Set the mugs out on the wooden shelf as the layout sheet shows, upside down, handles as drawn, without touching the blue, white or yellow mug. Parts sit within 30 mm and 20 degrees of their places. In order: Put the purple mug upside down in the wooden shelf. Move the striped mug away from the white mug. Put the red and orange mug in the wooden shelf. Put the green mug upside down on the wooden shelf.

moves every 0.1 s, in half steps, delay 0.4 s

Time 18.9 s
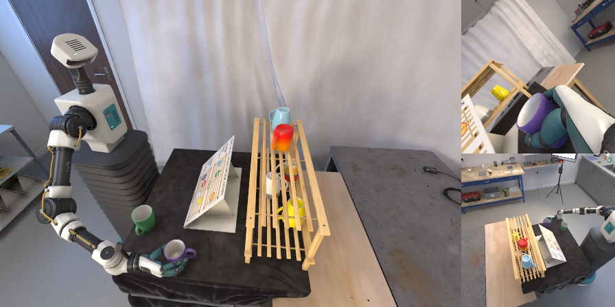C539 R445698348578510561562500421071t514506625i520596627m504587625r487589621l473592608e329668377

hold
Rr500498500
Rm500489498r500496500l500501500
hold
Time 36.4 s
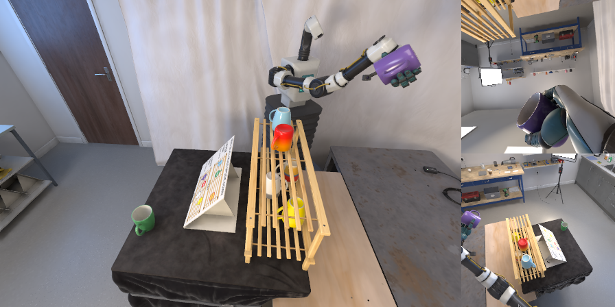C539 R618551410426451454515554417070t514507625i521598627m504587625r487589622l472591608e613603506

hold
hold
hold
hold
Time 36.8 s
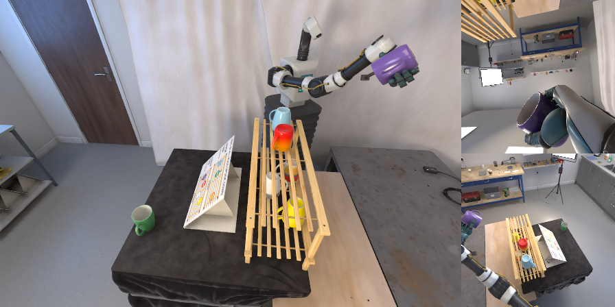C539 R615551410425452454516554417070t515507625i522598627m505587625r487589622l471591608e613603506

hold
hold
E491500
Rt502536494i498490501l501499501 E472498
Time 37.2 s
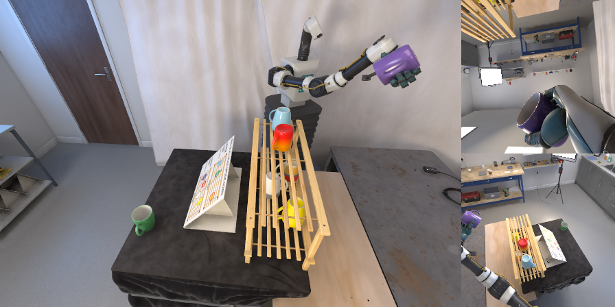C539 R617551410425452454516554417070t515507625i522598627m505587625r487589622l471591608e613602506

E445495
E416491
E389488
E365486
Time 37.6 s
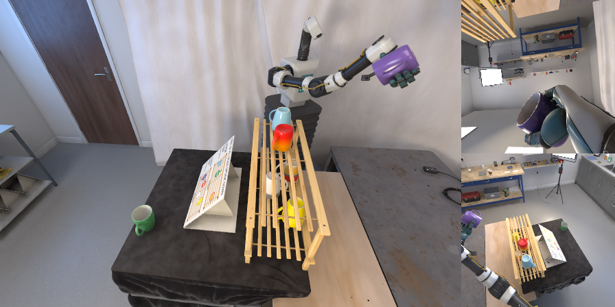C539 R616551410425452454516554417070t515507625i522598627m505587625r488589622l471591608e613602506

E348484
E338483
E336483
E340484
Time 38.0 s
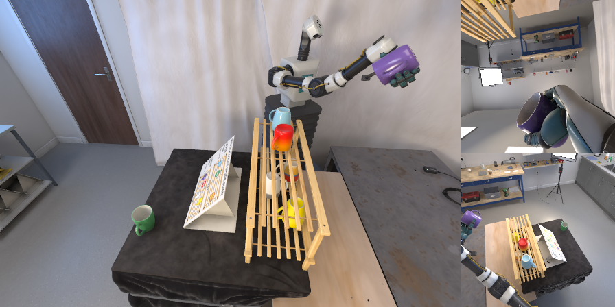C539 R616551410425452454516554417071t515507625i521599626m505587625r488588622l472591609e613602506

E352485
E371487
E396489
E425492
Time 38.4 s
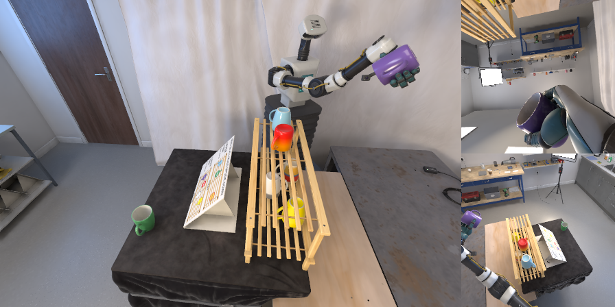C539 R616551410425452454516554417071t515507625i521599626m505587625r488588622l472591609e613602506

E456496
hold
hold
hold
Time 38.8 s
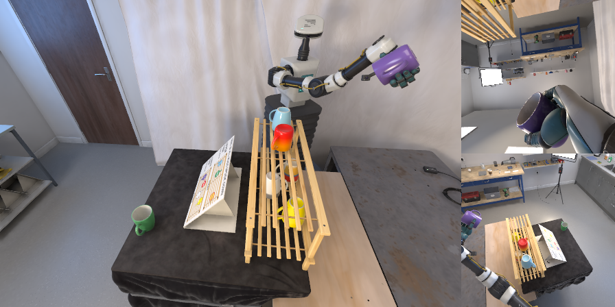C539 R616551410425452454516554417071t515507625i521599626m505587625r488588622l472591609e613602506

hold
hold
hold
R497534508499506487500
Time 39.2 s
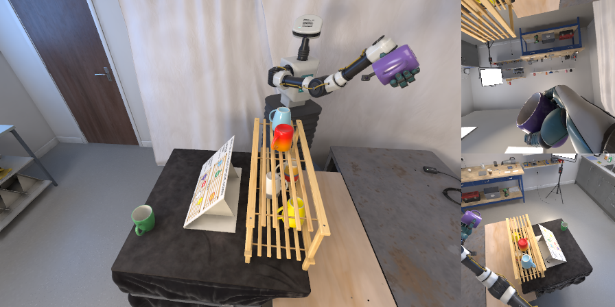C539 R616551410425452454516554417071t515507625i521599626m505587625r488588622l472591609e613602506

R494576511497514475500
R493596514495516471500
R491592518495518471500
R487592519495520471500
R488588521495520471500
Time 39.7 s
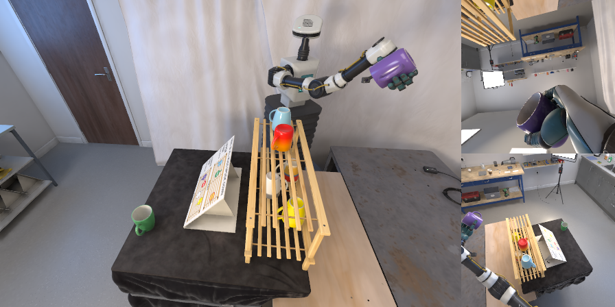C539 R615557410421456456517553417071t515507625i521599626m505587625r487588622l472591609e613604506

R489590525495520474500
R490590527495520474500
R491590524495518474500t500536494i500489502m500488499r501497499l501498501
R491588524495518474500
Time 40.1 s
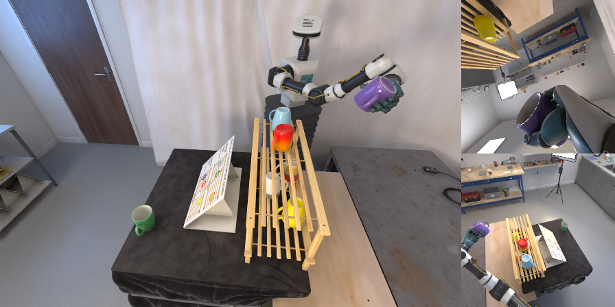C539 R613578413409473469515547413071t516507625i521599626m505587625r487588622l472591609e615614507

R490590527495520476500
R490588527494520477500
R493590528494520477500
R493590528494520478500
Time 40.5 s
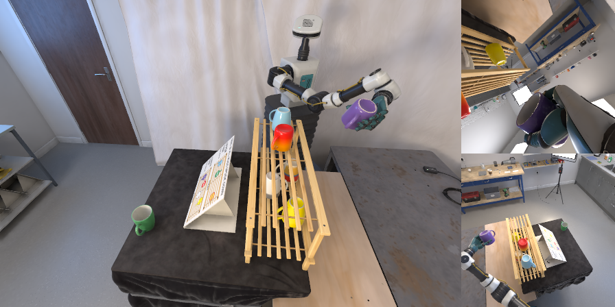C539 R610599418402490483512541410071t516507625i521598626m504587625r488588622l472590609e616624508

R493590528495520480500
R491590528495520480500
R489590529496520482500
R490590531497520484500
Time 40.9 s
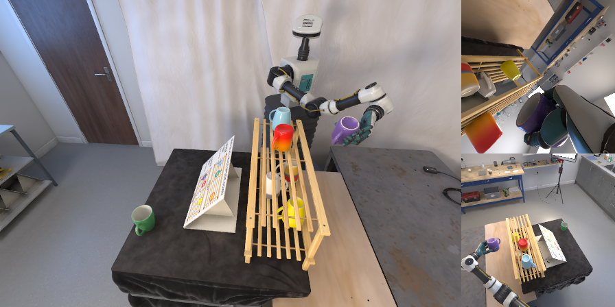C539 R608620424400507497505536407071t516507625i521598627m504587626r488588622l472590609e616634510

R492590530497520484500
R493590532498520486500t498537494
R491588533499520487500
R492588535499518487500
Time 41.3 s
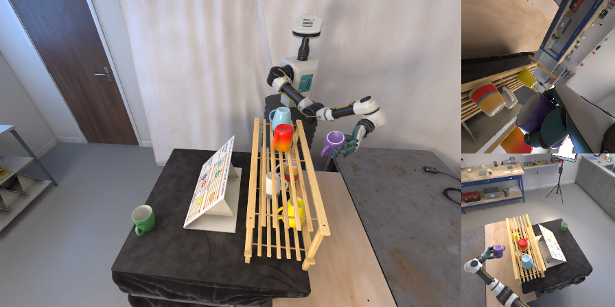C539 R606641430403521511496533406071t516507625i521598627m504587626r488588622l472590609e614643512

R492588535497518488500
R494582534499518487500
R497550521
R500514509
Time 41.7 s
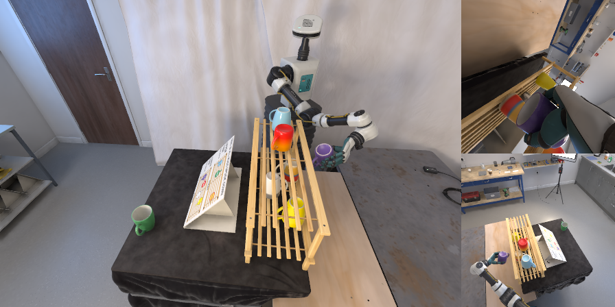C539 R604661436408531525486533407071t516506625i521598627m504586626r488588622l472590609e612651514

hold
hold
hold
R502494504
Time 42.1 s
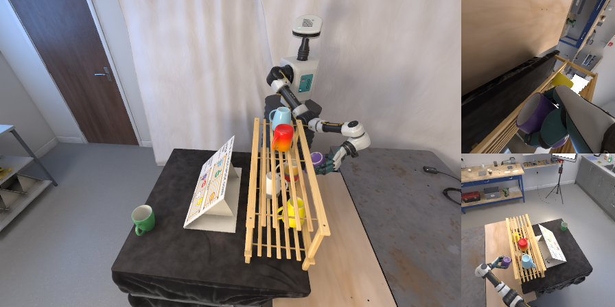C539 R602676442413537533479533408071t516506625i521598627m504586626r488588622l472590609e609657517

R503494505
hold
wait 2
R475494527499506512500
R450490550498512521500
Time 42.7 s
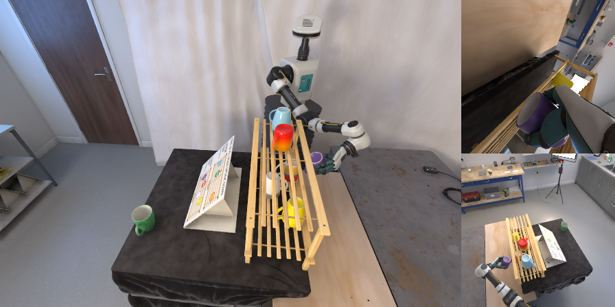C539 R603676442413537533480533408071t516506625i521598627m504586626r488588622l472590609e609657517

R442492560500514524500
R442490556500514524500
R438494557501514526500
R435496559500516529500
R436498556500518529500
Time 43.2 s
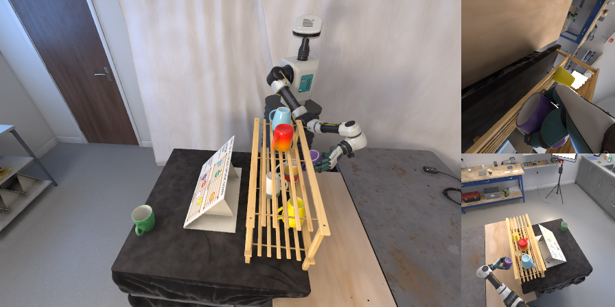C539 R597675447412531536473531409071t516506625i521598627m504586626r488588622l472590609e609663521

R437500549497518528500
R435504546497518528500
R434508544497516528500
R433510542496516529500
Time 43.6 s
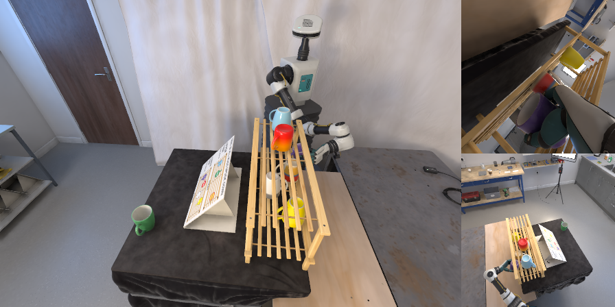C539 R584674459412515546459525412071t516506625i521598627m504586626r488588622l472590609e606673531

R432514538493514528500
R441512530491508519500
R454514519491504513500
R476516511
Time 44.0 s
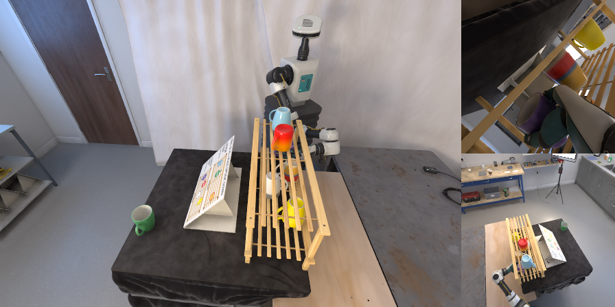C539 R570675469417499556444515418071t516506625i521598627m504586626r488588622l472590609e599681537

R494520505i500490502r499498500l500499500
R502512504
R501502502
hold
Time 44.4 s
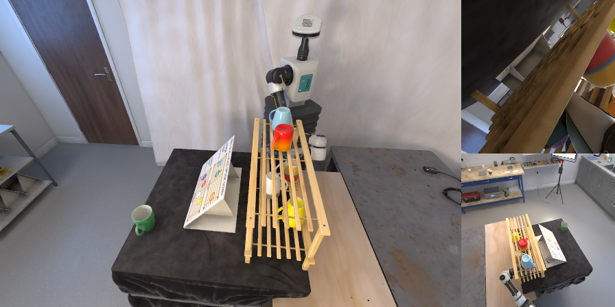C539 R559678475422491562438502422071t516506625i521598627m504586626r488588622l472590609e590687541

hold
R502496504t498528497i500493501m500491499
Rt499510500i500498501m500497500r500499500
Rt500499500i500501500m500501500r500501500l500501500
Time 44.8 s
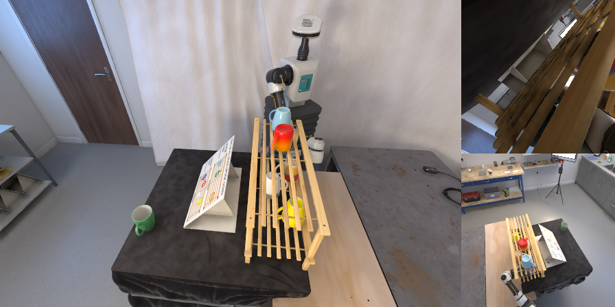C539 R557682475423490563437500422070t516506625i521597627m504586626r487588622l472590609e589687541

Rt499498500i500504499m500504500r500504500l500504499
Rt499497500i500506498m500506500r500506500l500505498
Rt499484498i500520491m500519499r500515500l499513494
Rt499486498i500510495m500515499
Rt500492499i500509495m500509499l500507496
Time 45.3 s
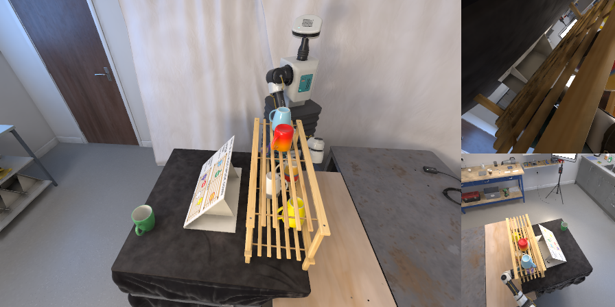C539 R557682476423490563437500422073t517504625i521597627m504586626r487588622l472589609e589687541

Rt500499500i500501499
Ri500499500
R503496501498500501500i500497501l500499501
R513486494495496498500i500498501
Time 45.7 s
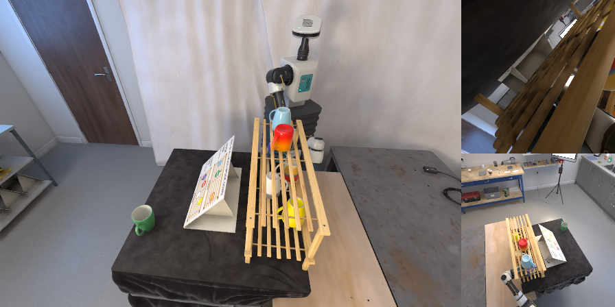C539 R557682476423490563437500422096t515490624i521609623m504603625r487603622l472601604e589687541

R526478486489492496500l500499501
R535474481488490492500l500501499
R543478482490492487500
R550480484491492485500
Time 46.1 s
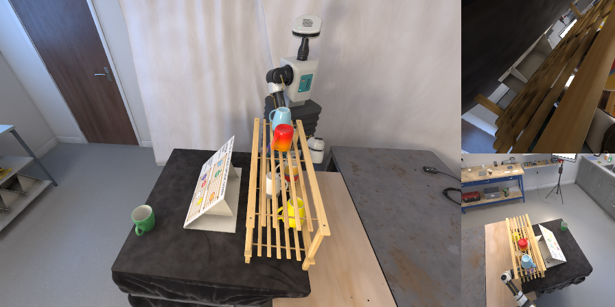C539 R557682475423490563437500422096t515489623i521604625m504605625r487604622l472603603e589687541

R557480485491490485500
R563486484494488483500
R550492488498490486500
R524496495
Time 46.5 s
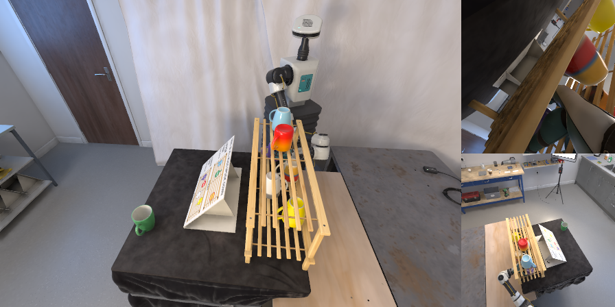C539 R563678471419500558442497419096t515490624i521604625m504605625r487604622l472601604e594685539

hold
hold
hold
R502496504
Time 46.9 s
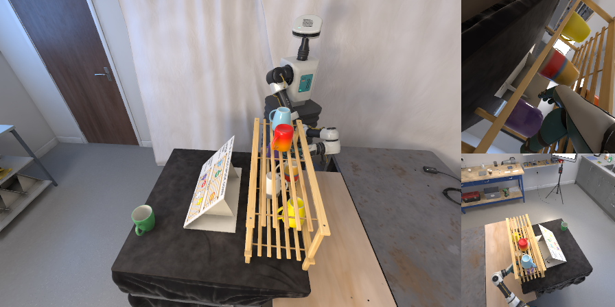C539 R575676467415512552448500415096t515490624i521604625m504605625r487604622l473600605e603680538

R515488493504500498500t500497499i500504499m500503500r500504499l499506497
R533474476512498497500
R546462461515498495500
R549458458515498495500
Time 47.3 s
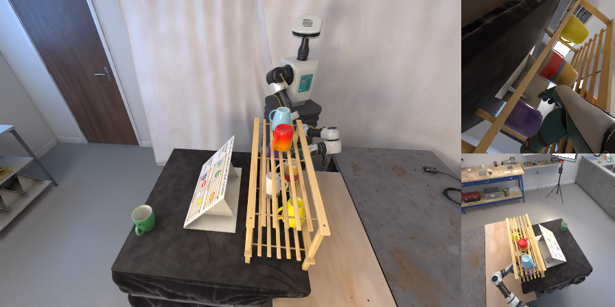C539 R575676467415512552448501414096t515490624i521604625m504605625r487604622l473600605e603680538

R546456457515496495500
R543454454516492497500
R543452445518488496500
R541454431520482495500
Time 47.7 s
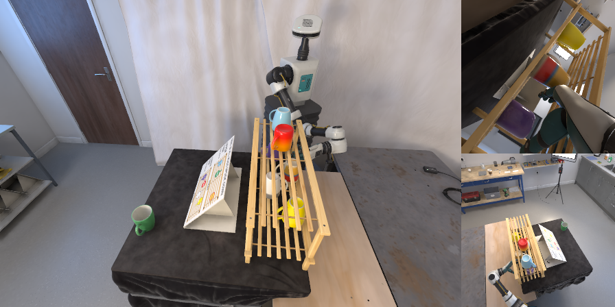C539 R581672462415510552449508414096t515487623i521605624m504607625r487608621l472605602e606675532

R533462423519478498500
R517478422521474502500
R503490439520476510500
R491498467519482522500
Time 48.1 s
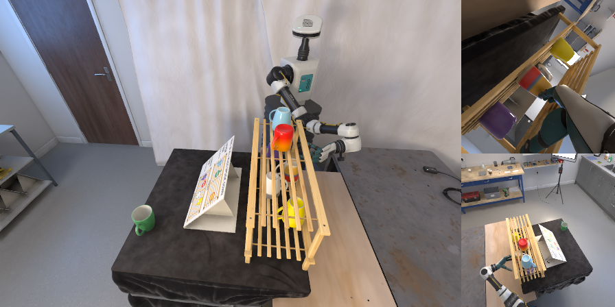C539 R590663451413506548454520414096t515487623i521606624m504607625r487608621l472605602e610662521

R485502492518488529500
R485502500518490534500
R490498502516492534500
R492498502516492534500
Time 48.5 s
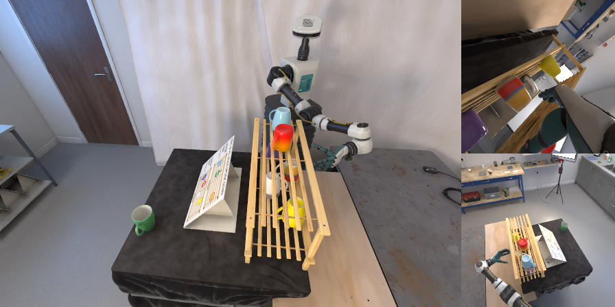C539 R594658435406497534467533411096t515487623i521606624m504607625r487608621l472605602e610646511

R494498501519492535500
R495496503519494535500
R497494503518496534500
R500494504518496534500
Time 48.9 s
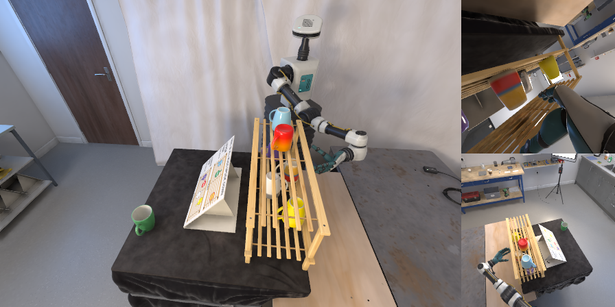C539 R591658433407472525466536413096t515487623i521606624m504607625r487608621l472605602e609649512

R503494505519496535500
R504492505519498535500
R506490504516498534500
R508490503516498534500
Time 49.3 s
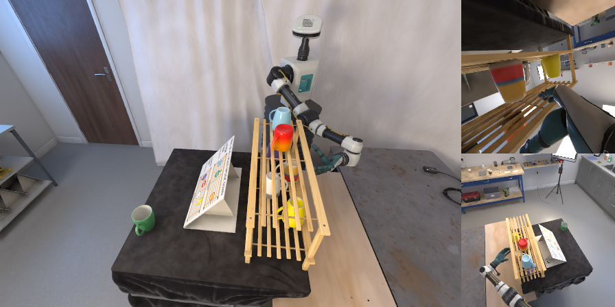C539 R590657432417447515460538417096t515487623i521606624m504607625r487608621l472605602e609655515

R510492502519498535500
R513490500517500536500
R515488500517500536500
R517488499516500534500
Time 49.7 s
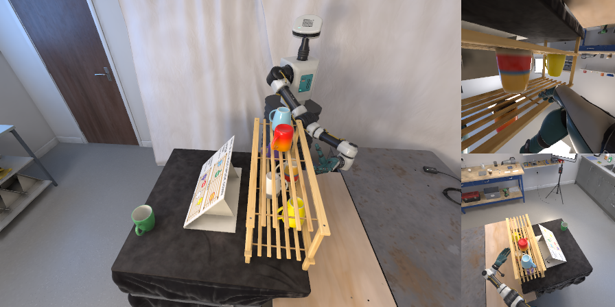C539 R591655432433426506452538421096t515487623i521606624m504607625r487608621l472605602e608660518

R520488500516500534500
R522486499515500537500
R523486498515500537500
R524488495514500535500
